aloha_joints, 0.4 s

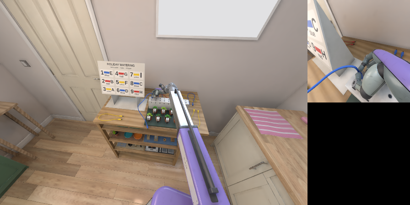R joints -21 89 297 47 -66 -1, 769 463 1044, -47 57 -67, 85 51 -16, 0, tips 19 38 103, 20 56 102, 7 35 83, -8 30 75, -18 31 67. Torso joints 700. Base. Head 18 43. Camera 33 198 1686, 70 23 -68, 31 -95 0
[-0.370, 1.552, 0.297, 0.816, -1.148, -0.014, 0.00, 0.019, 0.038, 0.103, 0.020, 0.056, 0.102, 0.007, 0.035, 0.083, -0.008, 0.030, 0.075, -0.018, 0.031, 0.067, 0.700, 0.000, 0.000, 0.000, 0.320, 0.744]

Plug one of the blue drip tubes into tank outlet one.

[-0.356, 1.566, 0.297, 0.816, -1.170, -0.009, 0.08, 0.017, 0.029, 0.105, 0.018, 0.067, 0.106, 0.007, 0.036, 0.087, -0.008, 0.031, 0.078, -0.018, 0.033, 0.069, 0.700, 0.000, 0.000, 0.000, 0.320, 0.744]
